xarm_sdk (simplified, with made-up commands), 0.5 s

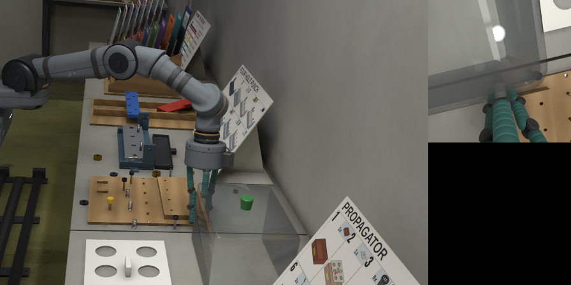R 665 -252 17, 0 -17 -99, -87 -49 9, 24. Base. Camera 396 -1597 742, 19 92 -35, 98 -16 12
arm.set_servo_cartesian([665.1, -251.7, 17.3, 175.0, -8.4, -59.6])
arm.set_gripper_position(160)
base.move(0.0, 0.0, 0.0)

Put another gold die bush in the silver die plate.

arm.set_servo_cartesian([665.1, -251.7, 18.3, 174.7, -8.8, -59.5])
arm.set_gripper_position(74)
base.move(0.0, 0.2, 0.0)
